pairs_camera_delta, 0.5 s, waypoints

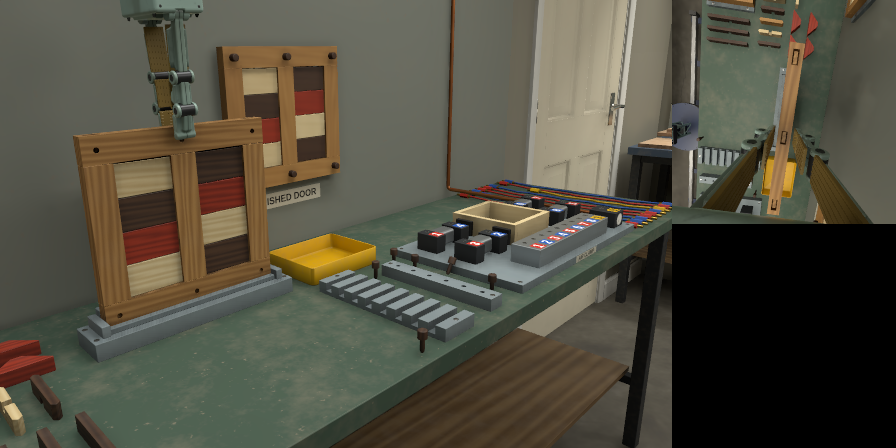R -260 -166 909, 4 95 31, -68 -20 71, 36. Base. Camera 412, -3 -96 -28

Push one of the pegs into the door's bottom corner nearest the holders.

position x=+18 y=-42 z=-17 rotation rx=-2.0 ry=-2.9 rz=-0.2 | base forward=+0 left=+0 turn_left=+0.0
